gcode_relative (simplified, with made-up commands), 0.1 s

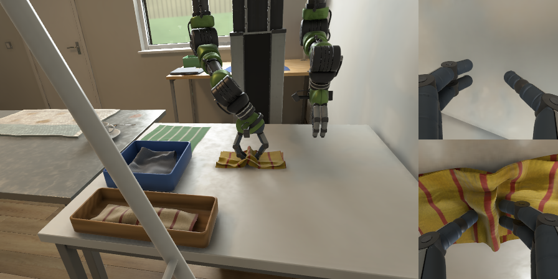R 421 -7 17, 0 0 -100, 0 -100 0, 26, tips 0 -22 145, 12 22 146, -12 21 146. L 362 210 82, 30 0 -95, -95 0 -30, 41, tips 0 30 145, 12 -28 147, -12 -28 146. Base. Camera 1213 40 451, -88 -21 -42, -19 98 -7

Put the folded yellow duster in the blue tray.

T1 G91 G1 X0.4 Y-0.2 Z-0.6 A0.0 B0.0 C0.0 S19.0
T1 M100 (thumb) 0.0 1.1 0.5
T1 M100 (index) 0.0 -1.0 0.5
T1 M100 (middle) 0.0 -1.1 0.5
